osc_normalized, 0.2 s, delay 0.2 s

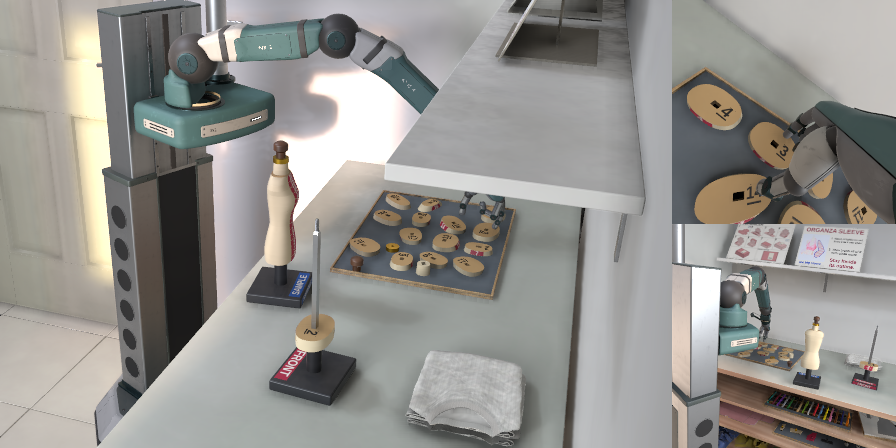R 607 428 50, -28 3 -96, 90 35 -25, 47, tips 15 4 124, 15 90 125, 6 44 74. Base. Camera 1542 -1178 861, -60 68 -42, 74 67 3

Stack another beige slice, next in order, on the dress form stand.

[0.022, 0.008, -0.016, 0.186, -0.113, -0.118, 0.02, 0.000, 0.000, 0.000, 0.000, 0.000, 0.000, 0.000, 0.000, 0.000, 0.000, 0.000, 0.000]
